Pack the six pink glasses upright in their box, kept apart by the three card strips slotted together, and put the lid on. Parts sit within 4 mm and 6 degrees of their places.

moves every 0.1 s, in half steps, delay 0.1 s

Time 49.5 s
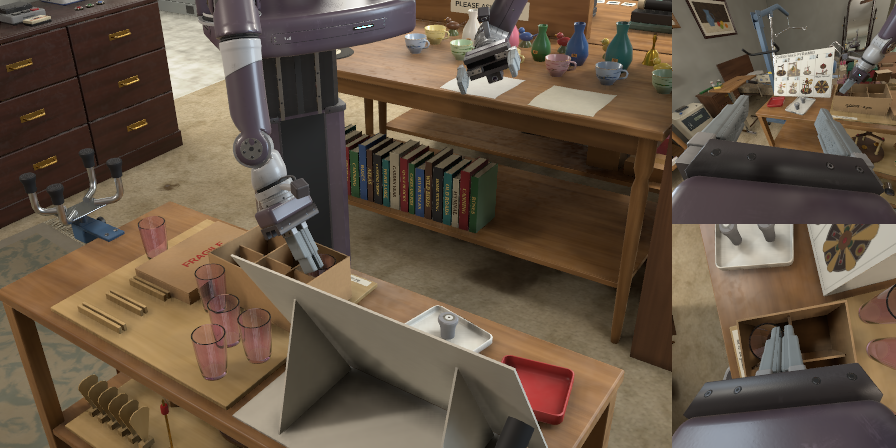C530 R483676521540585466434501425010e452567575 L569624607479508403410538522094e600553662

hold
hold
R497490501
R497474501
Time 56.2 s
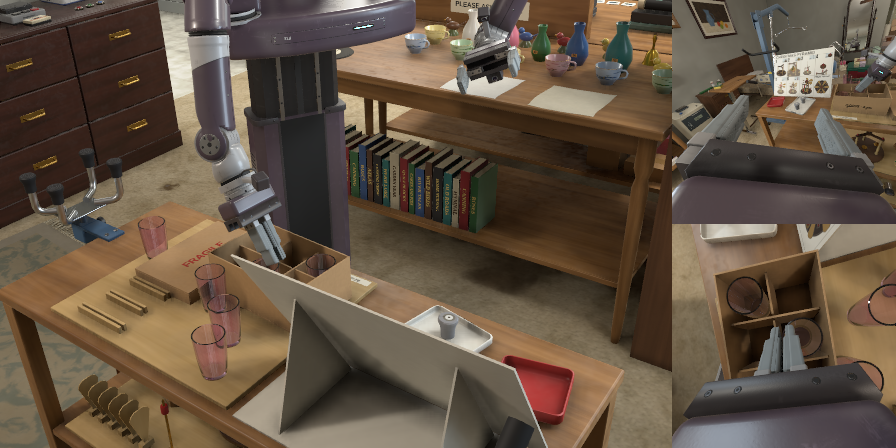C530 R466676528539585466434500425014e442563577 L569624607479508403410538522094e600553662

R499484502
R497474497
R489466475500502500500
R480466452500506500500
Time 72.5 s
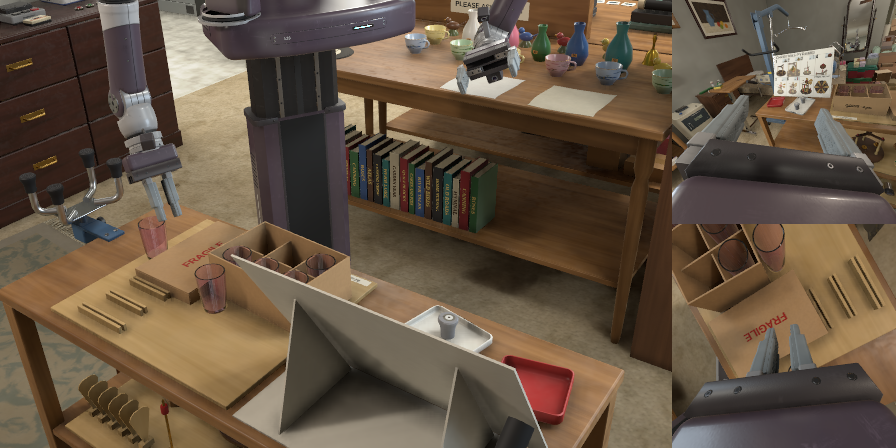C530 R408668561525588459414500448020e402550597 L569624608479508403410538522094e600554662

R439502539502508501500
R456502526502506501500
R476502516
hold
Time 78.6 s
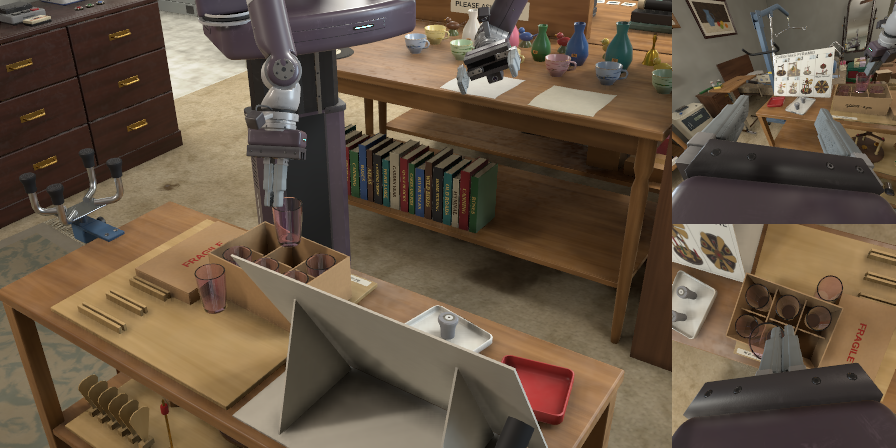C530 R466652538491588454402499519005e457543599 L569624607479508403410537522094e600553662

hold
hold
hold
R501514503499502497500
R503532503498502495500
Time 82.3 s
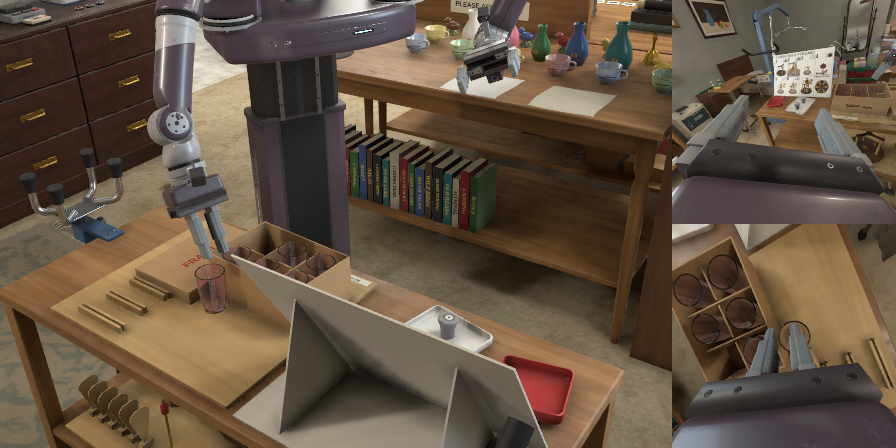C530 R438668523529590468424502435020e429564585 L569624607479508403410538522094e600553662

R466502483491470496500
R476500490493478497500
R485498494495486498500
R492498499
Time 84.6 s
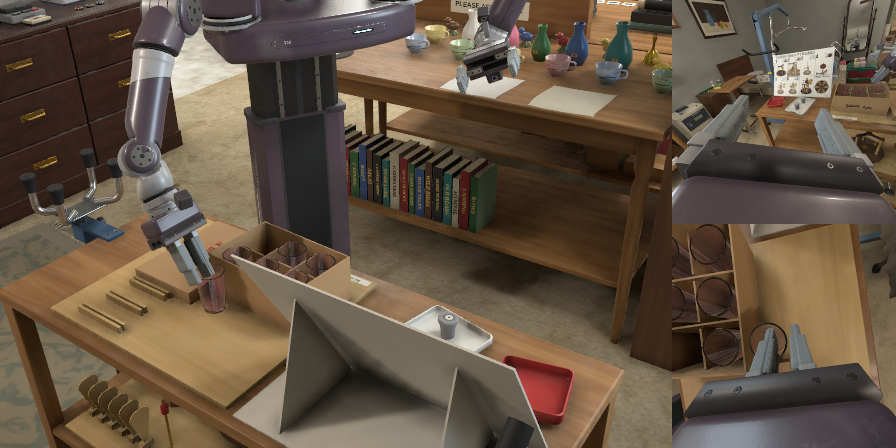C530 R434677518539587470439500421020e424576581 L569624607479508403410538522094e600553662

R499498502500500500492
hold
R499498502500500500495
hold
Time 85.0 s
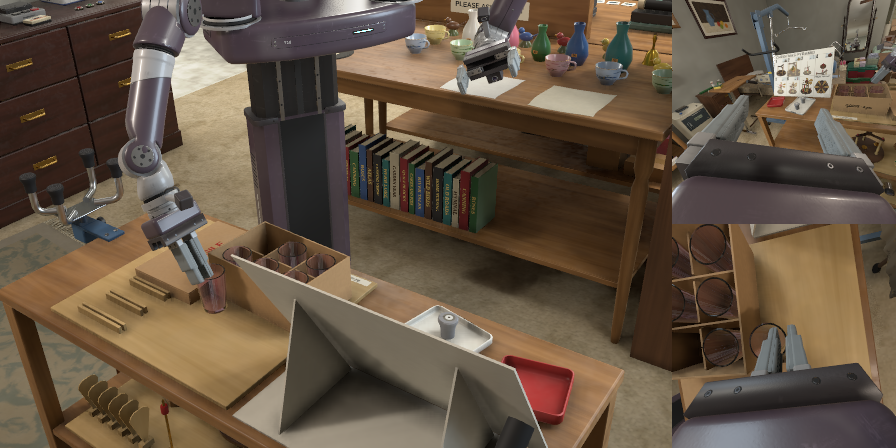C530 R434677518539587470439500421006e424576581 L569624607479508403410538522094e600553662

R499498502500500500497
hold
R499496502
R499484502
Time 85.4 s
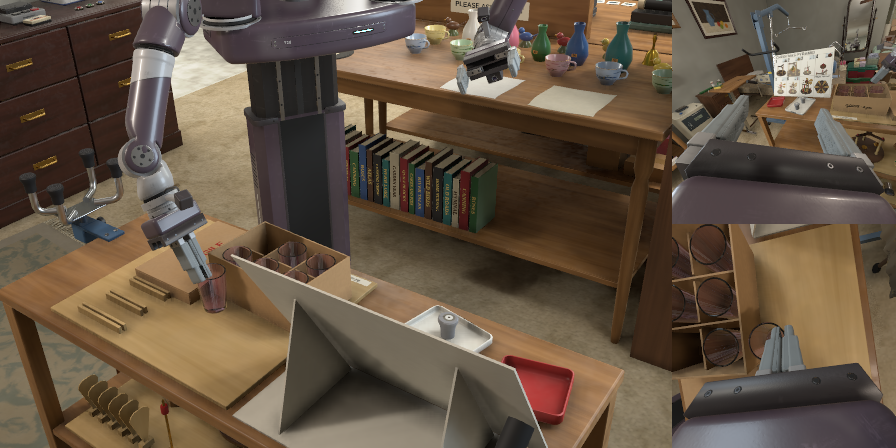C530 R434677518539587470439500421005e424576581 L569624607479508403410538522094e600553662

R498468499
R499444502
R499422502
R499408502
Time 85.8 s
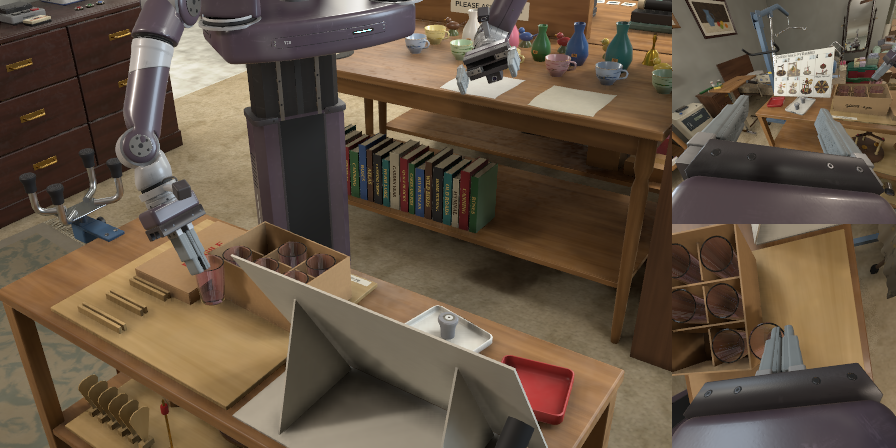C530 R434668518538587469439499421005e425566583 L569624607479508403410538522094e600553662

R503402503
R509402510501500498500
R518410523501500498500
R535450544501502498500
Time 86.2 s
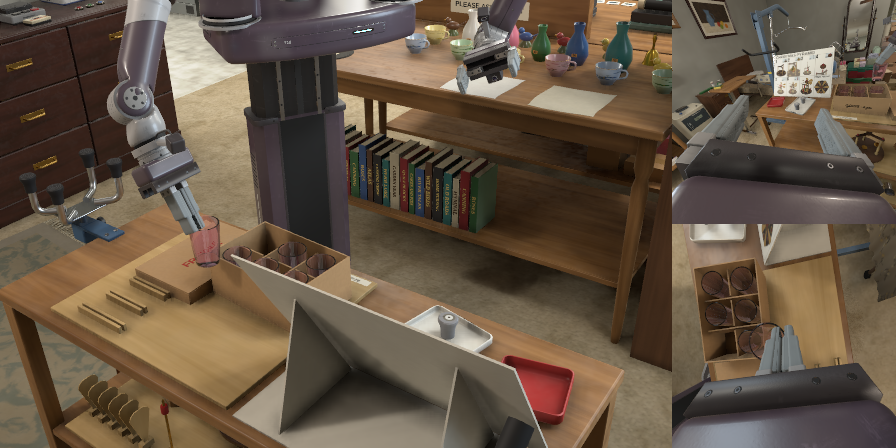C530 R435647520538587469439499421005e427549589 L569624607479508403410538522094e600553662

R551492562501504498500
R558518571501504498500
R559528574501504498500
R554528570501504498500
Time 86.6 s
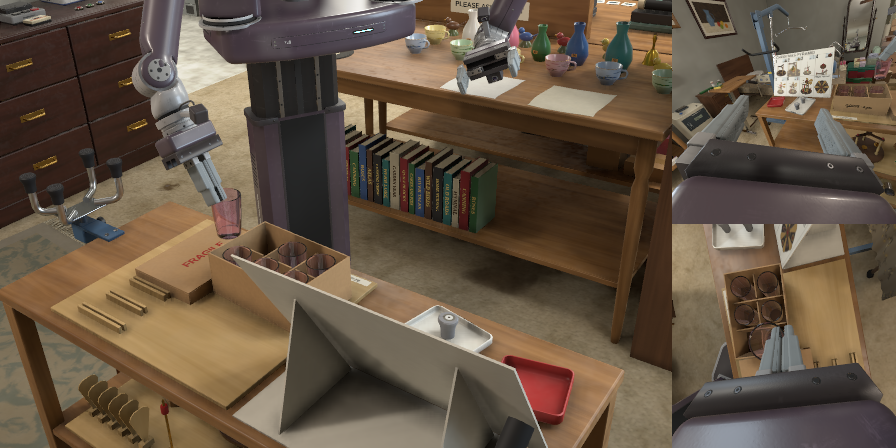C530 R447646533538587468436499423005e433544597 L569624607479508402410538522094e600553662

R546524560
R533518543501502498500
R520510529e507488488 Le498500499
R509504515
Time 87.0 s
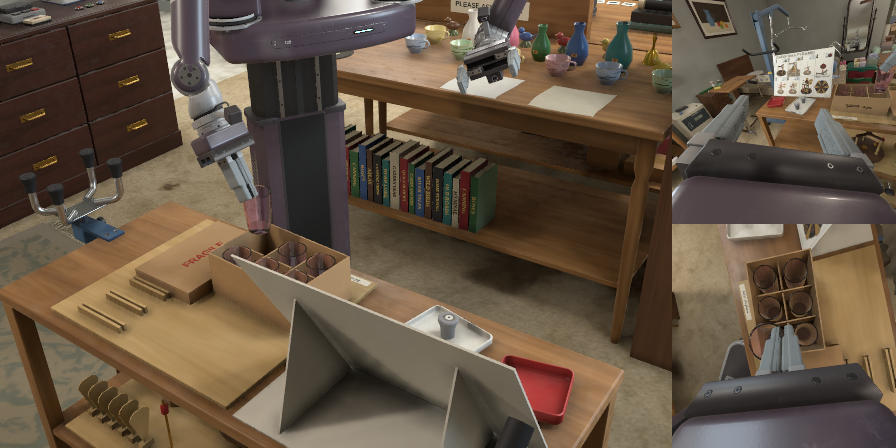C530 R456651544538587467434500425005e437541597 L569624608479508402410537522094e600553662

hold
hold
hold
R496512500501500498500
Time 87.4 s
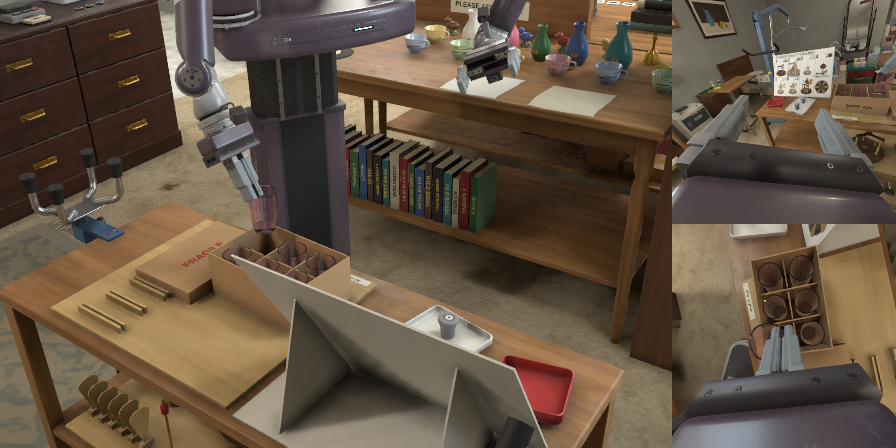C530 R457652545538586467434500425005e437541597 L569624607479508403410538522094e600553662

R494530499e492526479
R494554499e493540466
R494570499499502497500
R496574500e494564469 Le502500501
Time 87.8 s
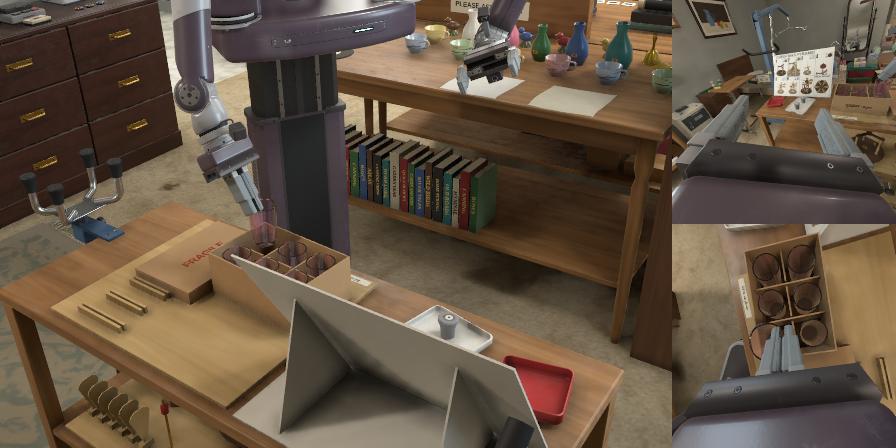C530 R456664545539586468434502425005e435551591 L569624607479508403410537522094e600553662

R497566503500500500500
R498550504
R499528502e499524482
R498512504
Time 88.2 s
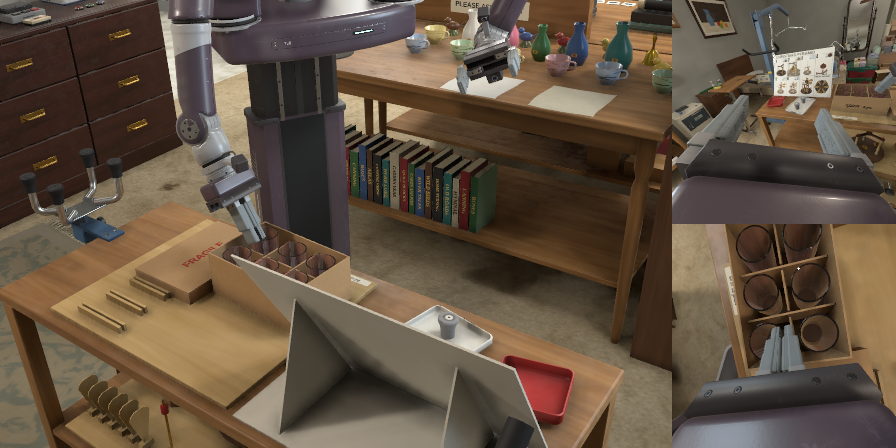C530 R456675545540586468434502425005e435560586 L569624607479508403410538522094e600553662

hold
hold
hold
R499498502500500500510
R499498502500500500508
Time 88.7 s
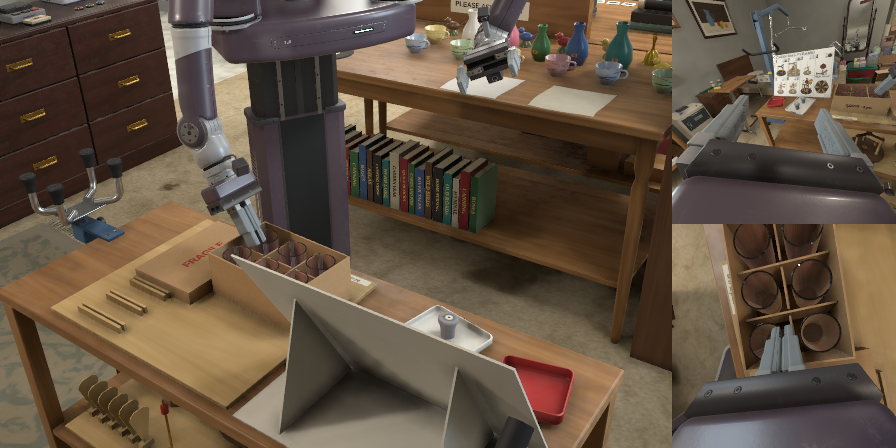C530 R456676545539586468434502425010e435560585 L569624607479508403410538522094e600553662

hold
hold
R497492501
R497480501e498480495 Le498500499
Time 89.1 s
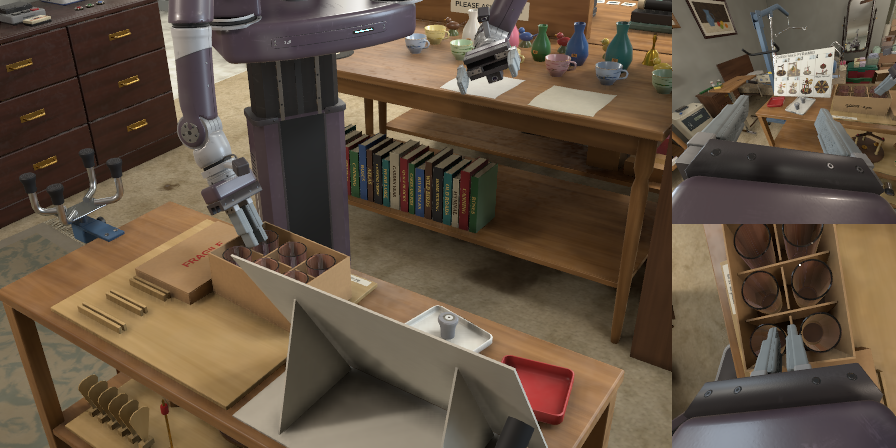C530 R456675545539586468434502425013e434560585 L569624607479508403410538522094e600553662

R499464502
R500450500
R499452502
R499462502
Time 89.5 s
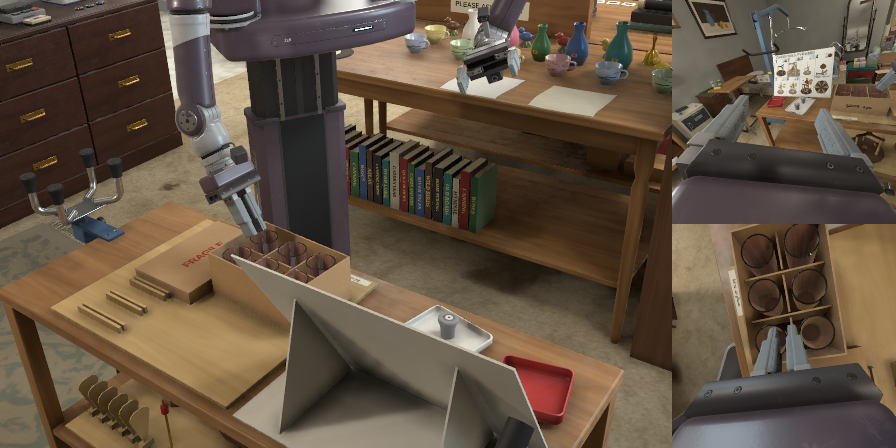C530 R456667545539586467434501425013e435551586 L569624607479508403410538522094e600553662

R499476502
hold
hold
hold
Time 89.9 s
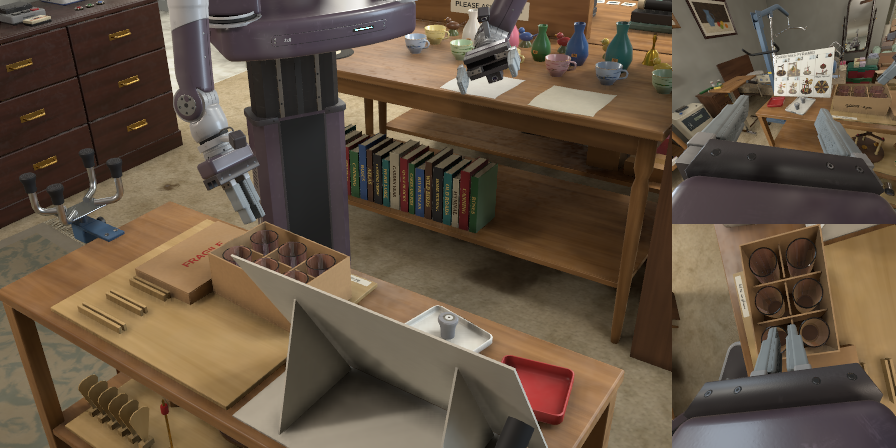C530 R456663545539586468434502425013e435548587 L569624608479508403410538522094e600553662

hold
R514498504500496500500
R532498507500490500500
R551498514500482500500
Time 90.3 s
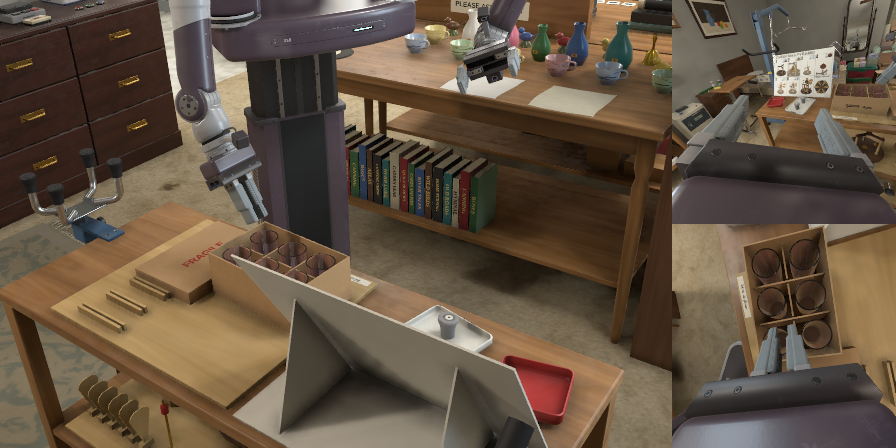C530 R459663545540586469437502422013e437548586 L569624607479508402410538522094e600553662

R563498517498480499500
R554498517498482499500
R536498513501488498500
R516498507501494498500
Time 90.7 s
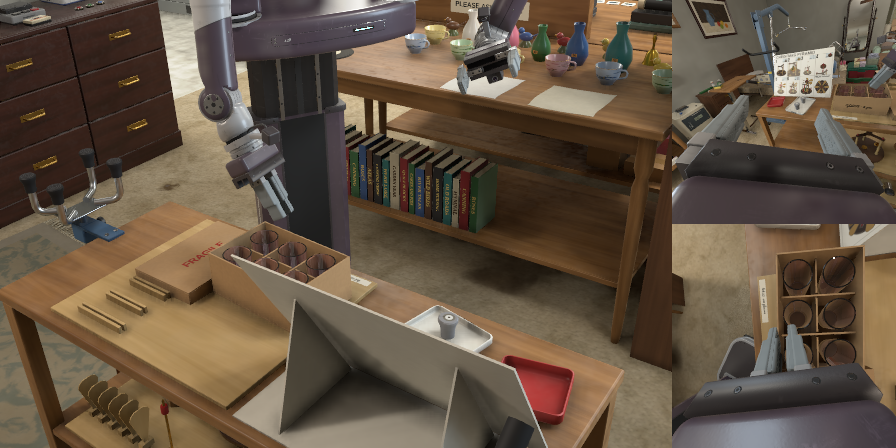C530 R471663549544586474447501415013e443548586 L569624607479508402410537522094e600553662

hold
hold
hold
hold
B500500497
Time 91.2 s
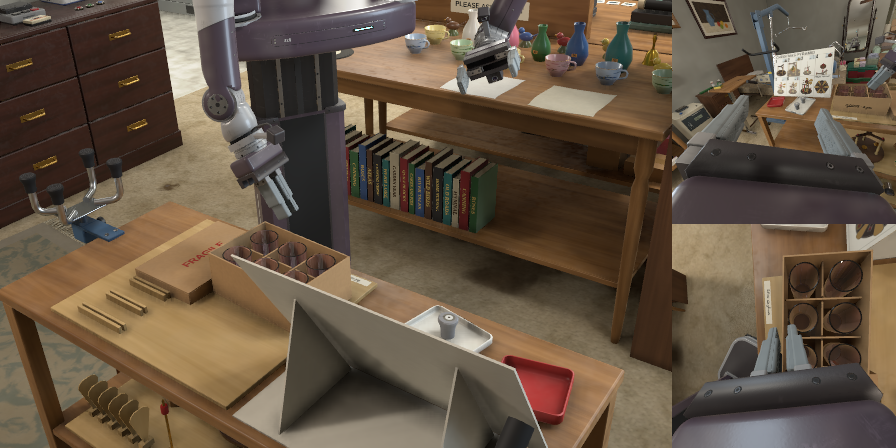C530 R471663549544586475448502415013e443548586 L569624607479508403410538522094e600553662

B501502487
B503504472
B504505458
B505506447
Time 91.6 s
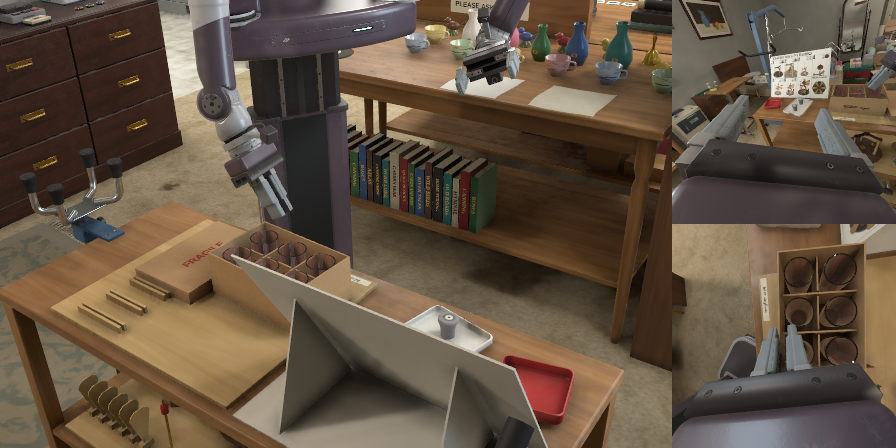C530 R465663549543586472443502418013e439548589 L566624602473508404411538527094e601553652

B505507438
B506508432
B507508429
B507508429
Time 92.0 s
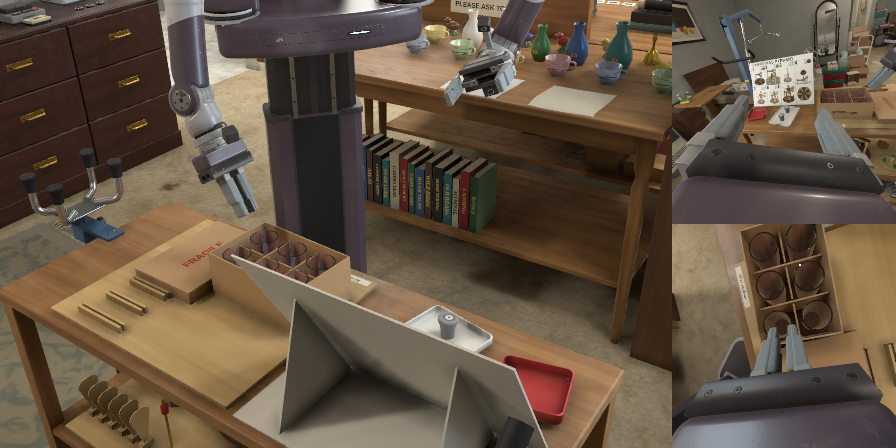C530 R447663553537586464428502430013e428548597 L556624585455508411418538544094e599553627

B506508432
B505507438
B504506448
B504505460
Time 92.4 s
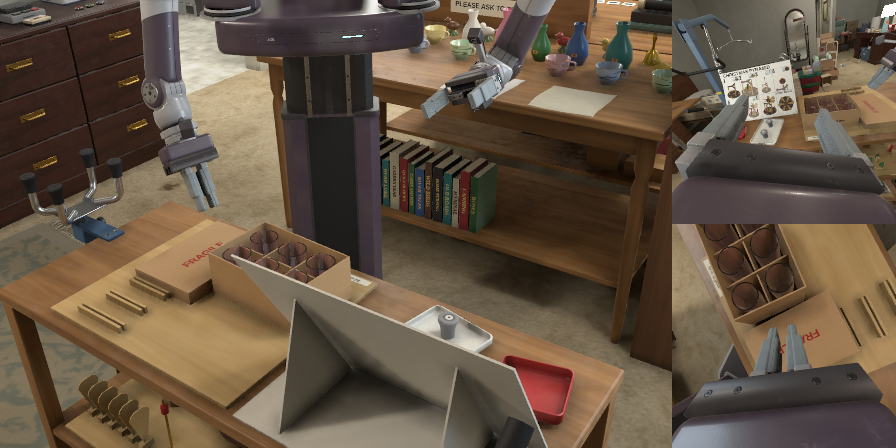C530 R428663560529586458416502446013e419548607 L542624570438508422429537559094e593553604

B503503473
B501501487
B501501492
B505501483
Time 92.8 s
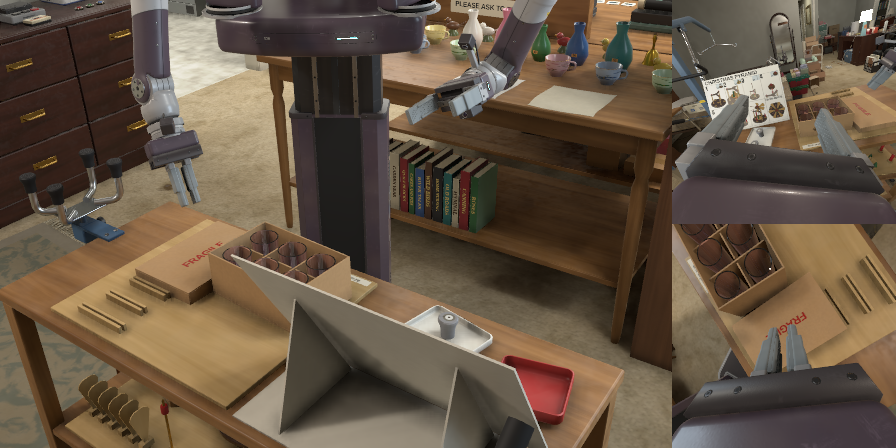C530 R422663563526586456412502452013e417548610 L536624565433508426433537564094e590553597

B509502468
B513503455
B516504444
B519505435
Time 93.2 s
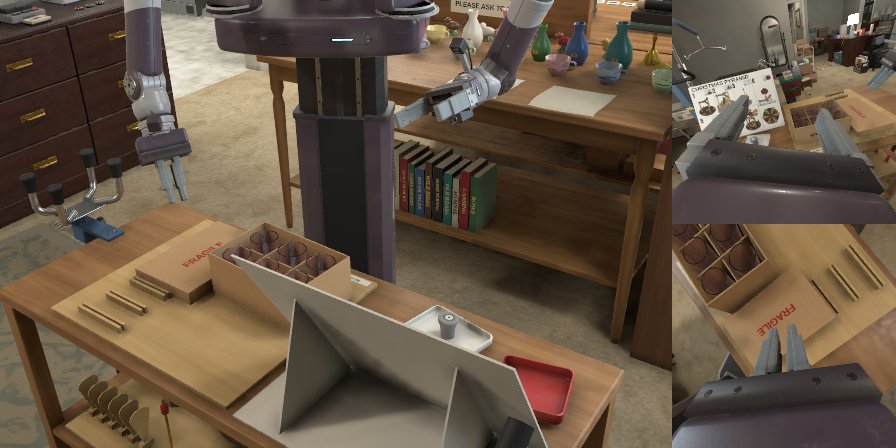C530 R412663567521586453408502462013e411548614 L526624557425507434441538571094e581553579

B520505430
B520504429
B519504431
B518504435
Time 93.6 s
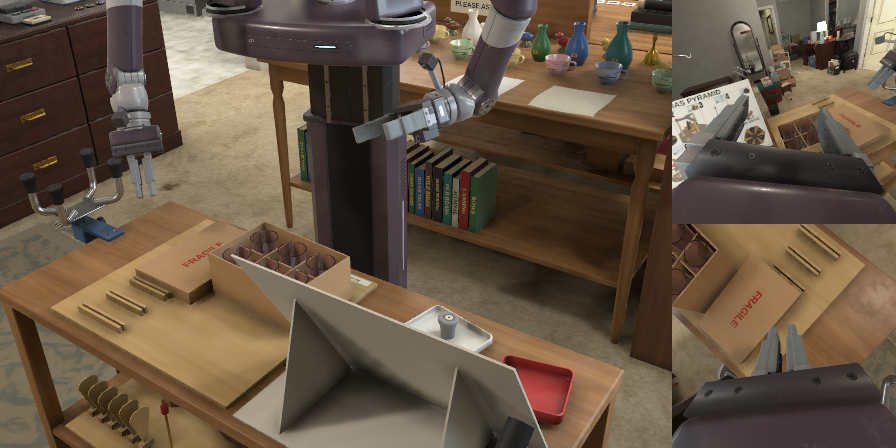C530 R394663576510586450402502482013e403548623 L503624542413508451457537582094e561553552

B516503443
B513503454
B509502467
B505501482
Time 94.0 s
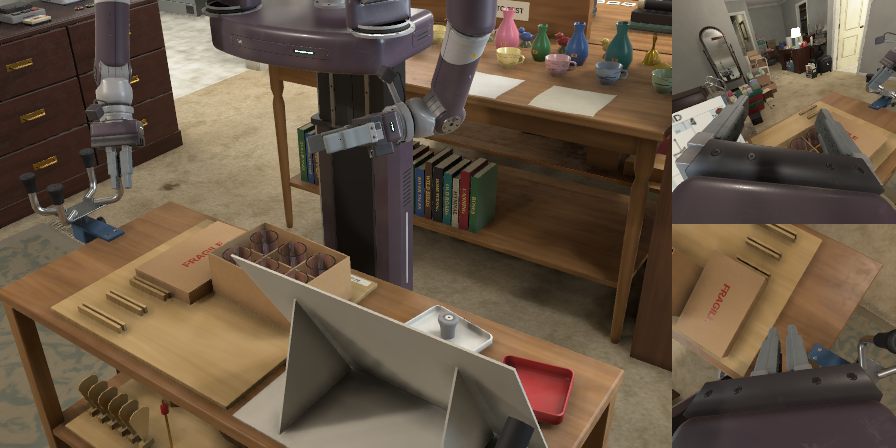C530 R381663585502586449400502498013e398548630 L483624534406508466471537588094e545553537

hold
hold
hold
hold
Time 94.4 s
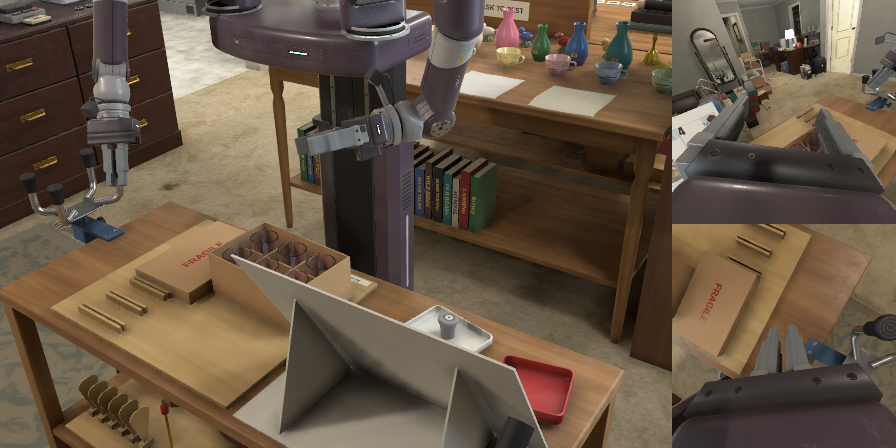C530 R380663587501586449400502500013e398548630 L481624534406508467472538588094e544553536

hold
R501500498500496500540 L497506501501498492460
R505500493501490503540 L498516504505494485460
R509502489502484505533 L498520505506492481460
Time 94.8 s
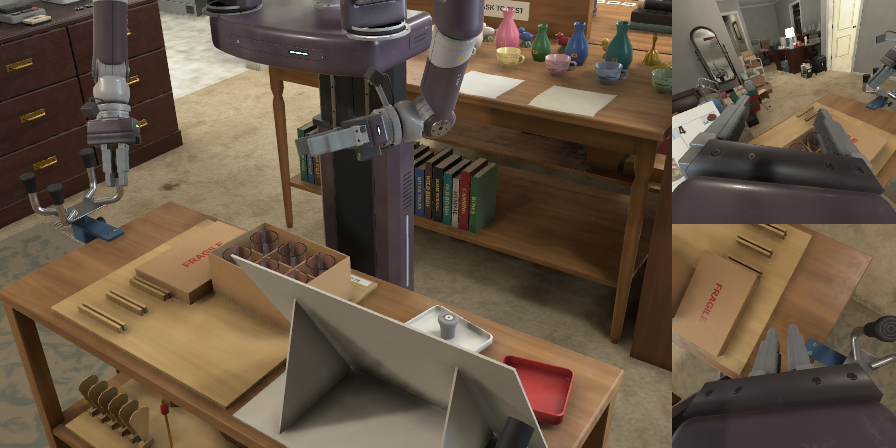C530 R380663586502586449400501498046e398548630 L481625534407512466473538589061e543552536

R512502483504478506500 L496522505506492476500
R514504478506474507500 L495528507508492471500
R515504476505472509500 L496534509508492466500
R513504475505470509500 L498534510507494464500
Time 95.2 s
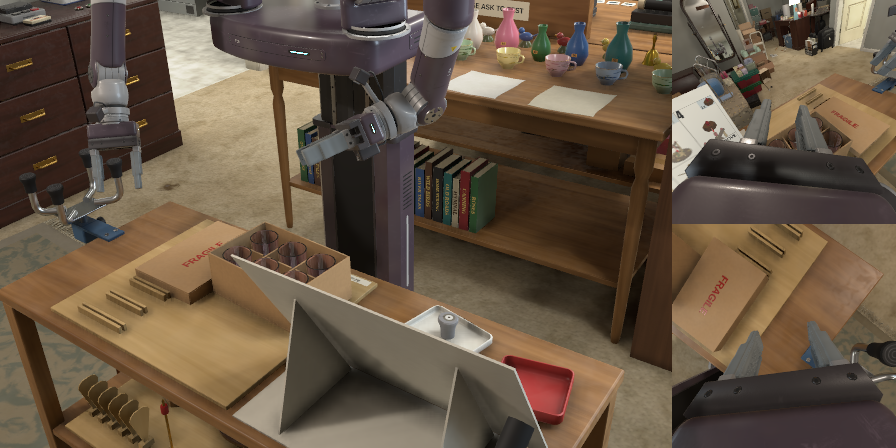C530 R383664582506588453402497481064e398549625 L480631535413531462475538589036e537547536

R515504476505470509500 L499534513508496462500
R515504476505470509500 L499532517508498462500
R515504476505470509500 L502532521507502464500
R515504476506470507500 L504530521507504464500
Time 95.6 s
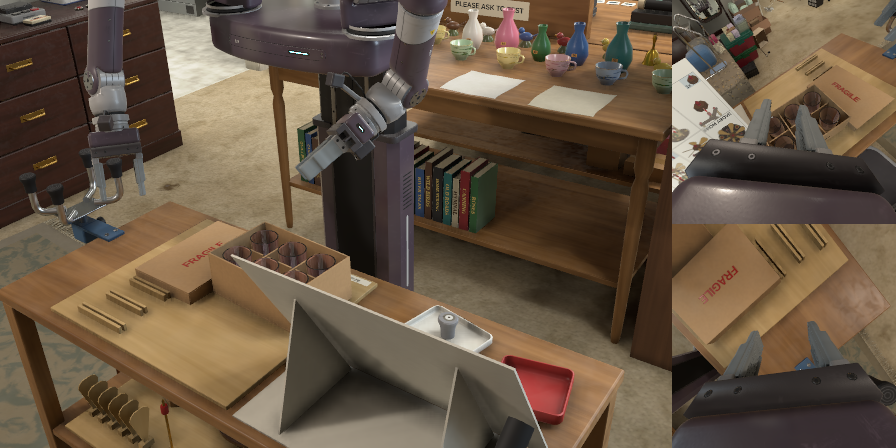C530 R386665576510591459409491459064e399549618 L479639537426556463483538591036e526541536

R515504476506470507500 L506530520507504464500
R515504476503470508500 L507528523505506463500
R515504476503470508500 L507526523505508463500
R512504477505470509500 L508522526505508463500
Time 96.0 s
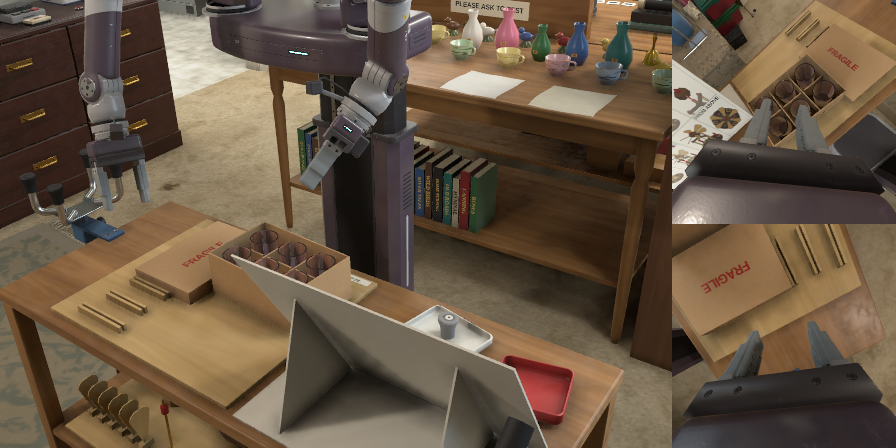C530 R390667570513593465422488439064e400550611 L481646542443576469498537593036e512536537

R512504477505470509500 L509522524504508462500
R513504475505470509500 L511522525503508464500
R515504476505470509500 L512520523505508465500
R512504477505470509500 L512518523505508463500
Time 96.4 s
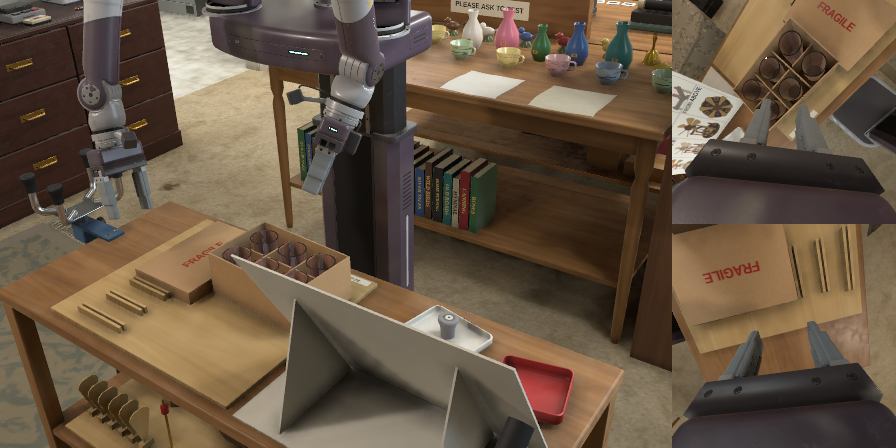C530 R393668564514595473439486422064e401551604 L483651547464590475513532594036e497533541

R512504477506470507500 L512516523504506462500
R512506477506472507500 L511514525504504462500
R512506477505472509500 L512514527505502463500
R512504477505470509500 L509514528507496464500
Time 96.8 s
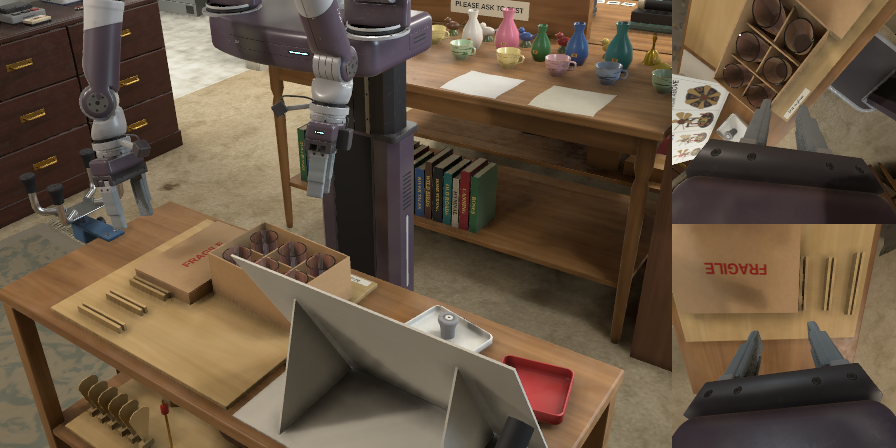C530 R395670558513597480459487410064e404552597 L486655552489597479525523594036e480532549

R512504477505470509500 L508514532509490465500
R512506477505470509500 L504514537511484470500
R512506477503470508500 L497514540513478475500
R512506479505470509500 L491514544515472480500
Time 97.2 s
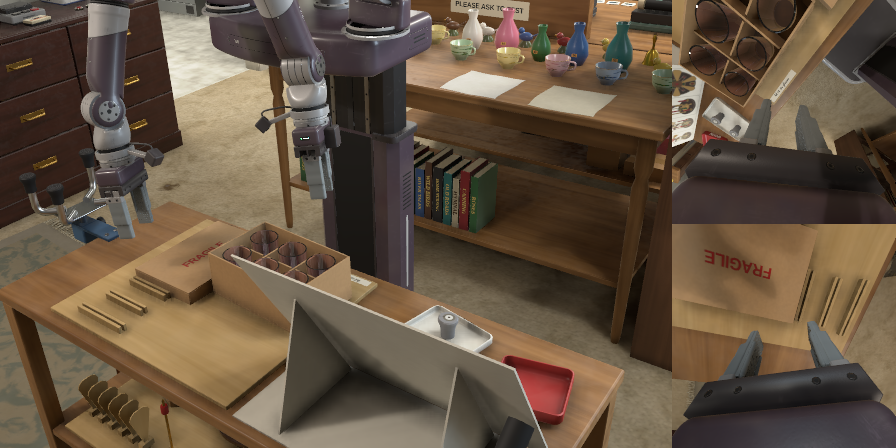C530 R398671553511599487482489402064e407555591 L487658559515598487521509597036e465534557

R510506478505470509500 L489516545515470485500
R512506477505470509500 L484516546516468489500
R512506477505470509500 L481514544516466494500
R512508479505470509500 L477514542514466498500
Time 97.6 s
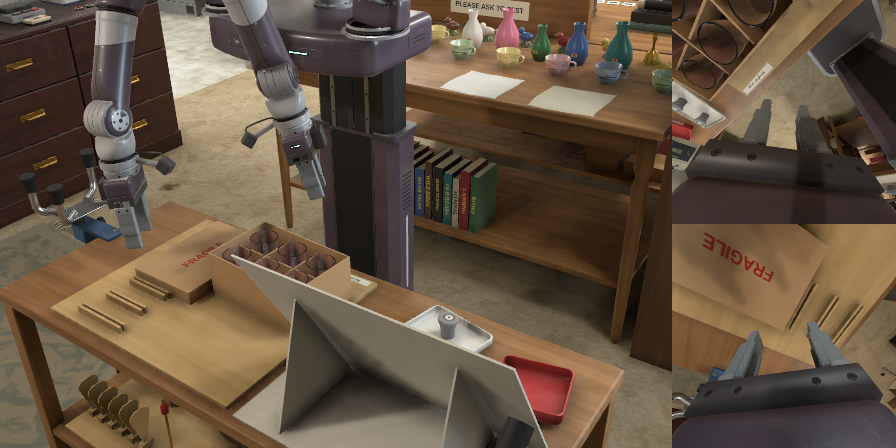C530 R401673548506600493506493400064e412559588 L483662569526596504498497600036e456538559

R511508481506470507500 L475514542513466499500
R509506480506470507500 L471516542514464502500
R509508480505470509500 L467516540514464504500
R509508480505470509500 L462516536512464507500
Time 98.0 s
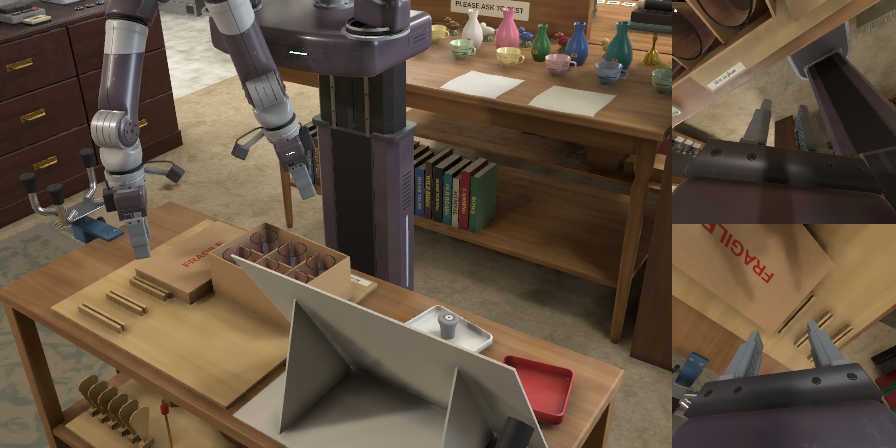C530 R402675543501600499529499404064e416564585 L476665578524595520472486595036e453542560

R511508481505470509500 L458518532509464508500
R508510482503470508500 L457520529509464510500
R507512484503472508500 L454520526506464511500
R507510484505472509500 L449520521504466515500
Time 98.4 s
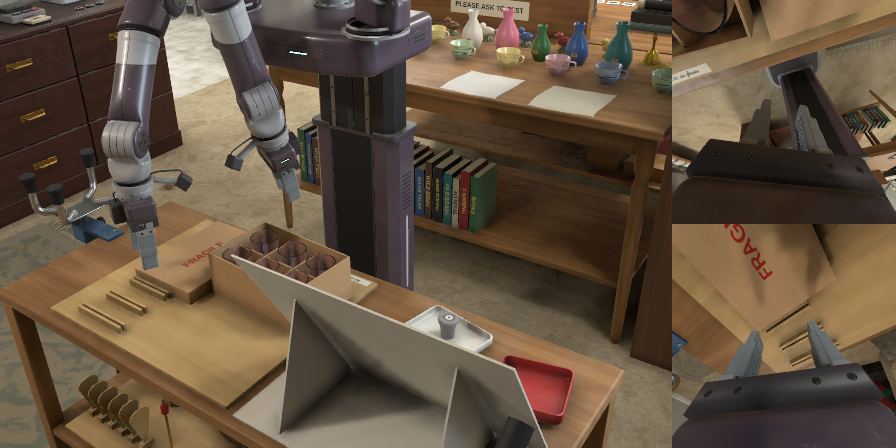C530 R404678538494600502550505413064e420570583 L467670584511594532449478583036e453547562

R507512484505470509500 L446522518502466516500
R506514485505470509500 L446526513499466517500
R505514489505470509500 L446528509497466516500
R504514491503474508500 L446534504495468517500
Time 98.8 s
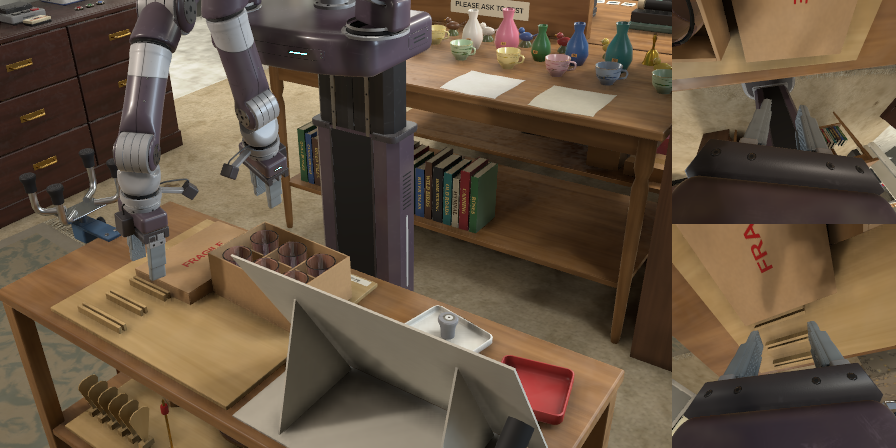C530 R406681535487599505567512427064e424578582 L454676588492594533433470568036e454552567

R501512494502478505500 L454540501494474515500
R501510498502484505500 L471538501494482508500
R500506500503488503500 L489532500496492505500
R502504501 L500518500
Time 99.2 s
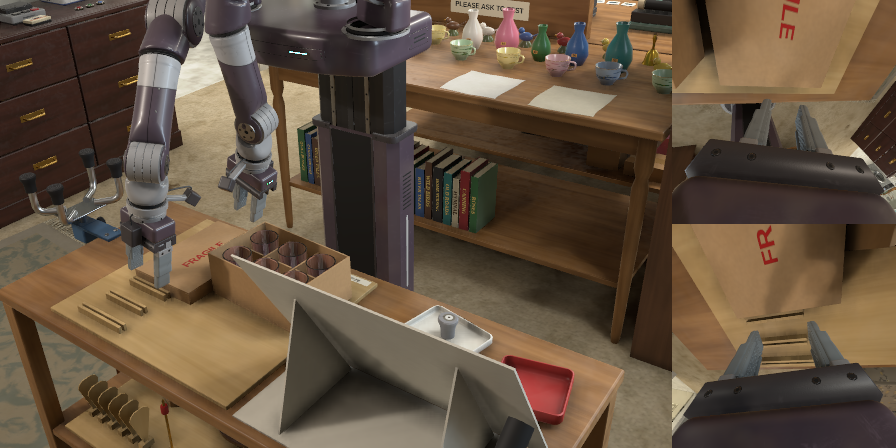C530 R406684533482598505577517439064e425582582 L445684588479594526425467558036e454561571

hold
R501498503
hold
hold
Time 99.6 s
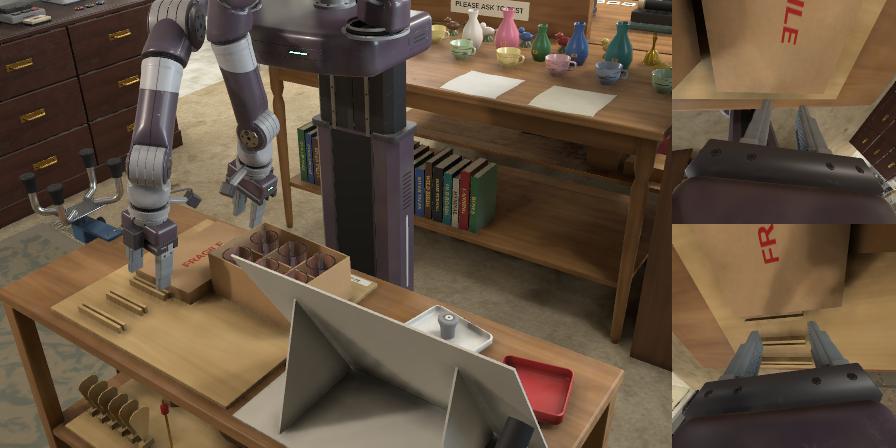C530 R406684533482598505578518440064e426582582 L445686588478594526425467558036e454562571

hold
R500498504
L501498503
hold
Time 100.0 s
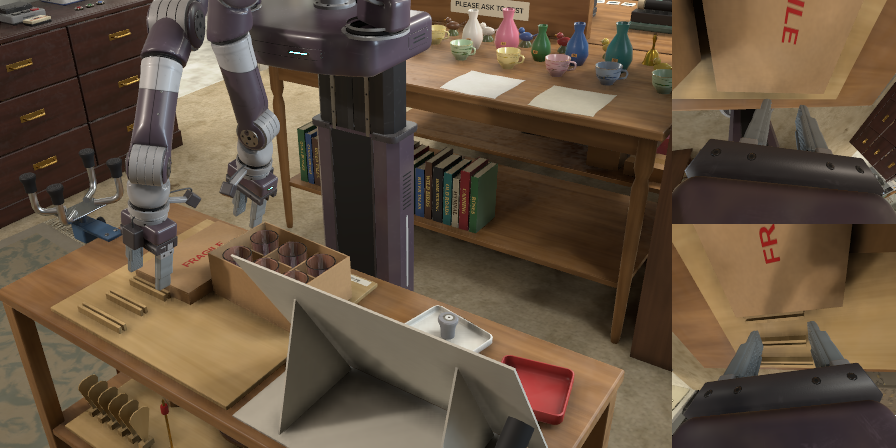C530 R406684533482598505578518440064e425582582 L445686588478594526425467558036e454562572

hold
R508510501497500501500 L508506512
R513522501 L513514519
R510532502 L509526515
R504534502 L504534506
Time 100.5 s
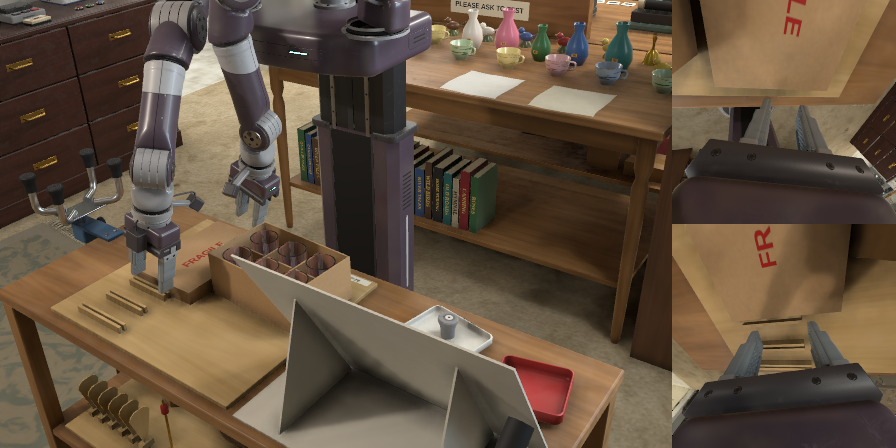C530 R407687533481598504578517440064e427587583 L447688590478594526425467558036e454565573

R501526503 L500528500502500501500
R501514503 L499514497
R503504503 L497506497
R507500510 L497500497
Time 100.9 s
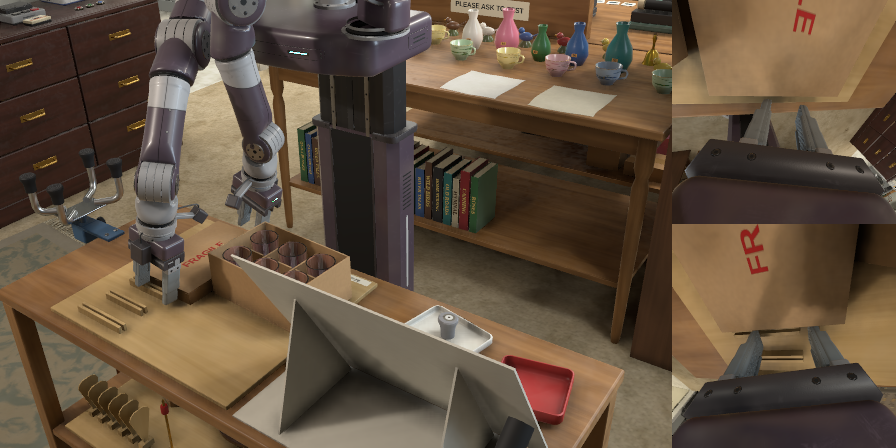C530 R408693533481598504578517440064e427592584 L447693590478594527426466557036e454570572

R509498510 L495498496
R507496510 L494498493
hold
hold
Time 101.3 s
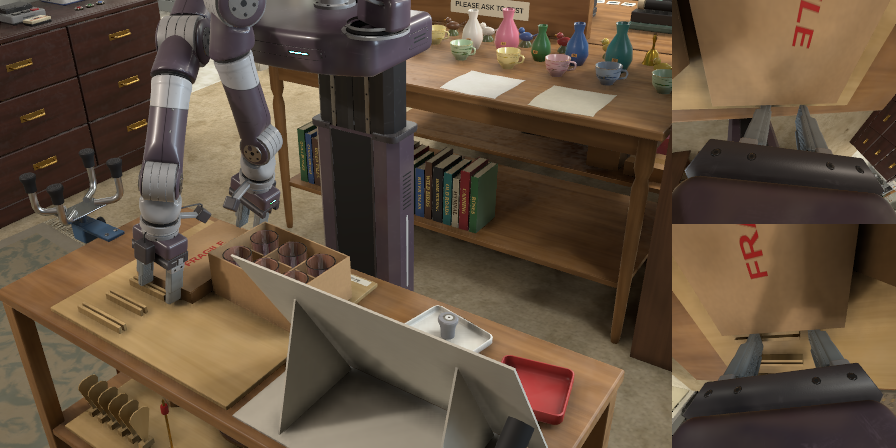C530 R409693535481598504578517440064e427589584 L445693588478594527426466557036e454570571

R503498503500502500500
hold
R501498503
R500500504
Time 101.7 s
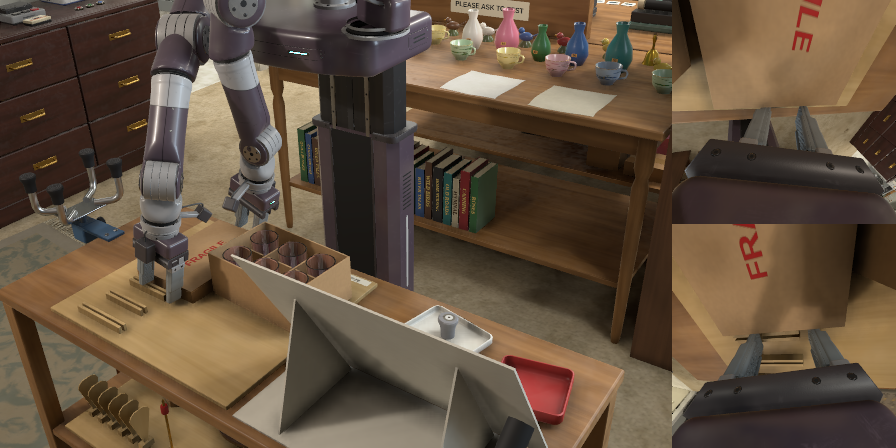C530 R409693535481598504577517439064e428589584 L445693588478594527426466557036e454570571

R504498506 L496498498
R507498510 L495498496
L493498495
hold
hold
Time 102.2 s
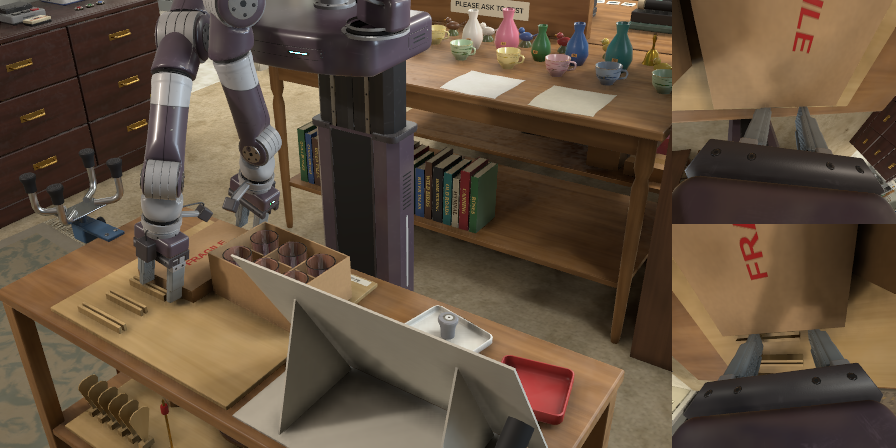C530 R409692535481598503577517439064e428588583 L446693588478594527425466557036e454570571

R506488511 L492486492
R507474514 L489472491
R509456515 L489452491
R509442515 L488436493
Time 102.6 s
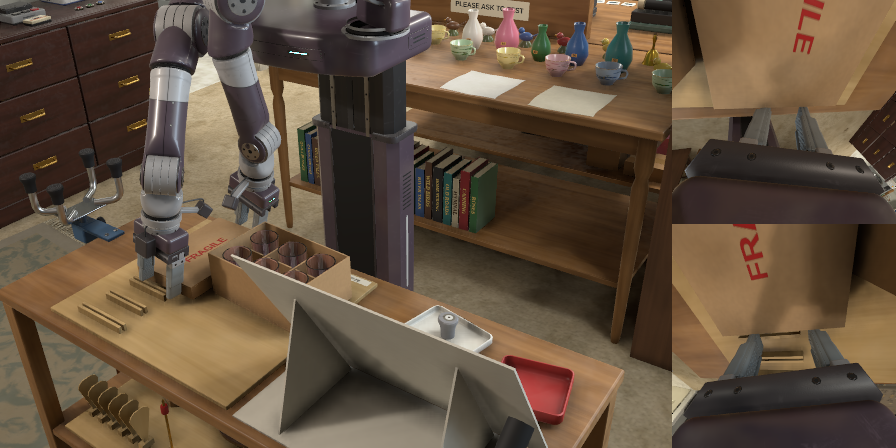C530 R409688535481598502577517439064e428581582 L446690588479594527425466557036e454564571

R507432514 L488426493
R507428514 L491424492
R507430514504504500500 L497426488497508503500
R507440514504510500500 L506434481497512503500
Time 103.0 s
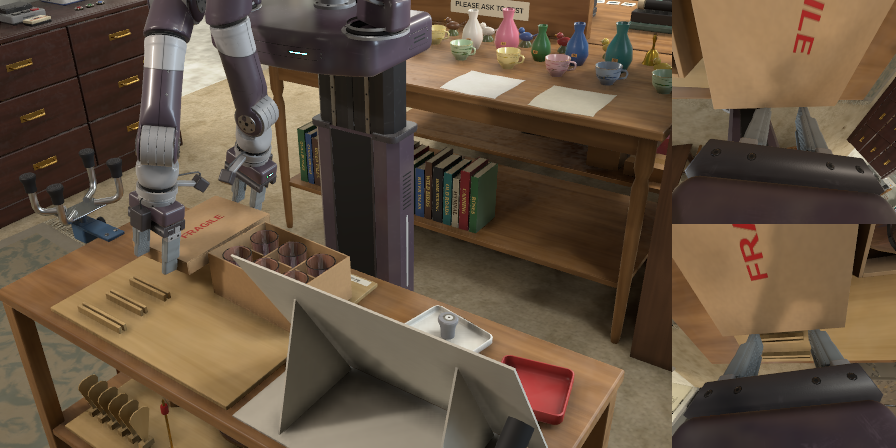C530 R410673535481598502577516438064e428565582 L446675588479594527425467557036e456549571

R507460514505516498500 L515454472498518504500
R507478514505520498500 L522474464499524502500
R510492513503522497500 L524486460499526502500
R511498514503522499500 L524492460497524503500
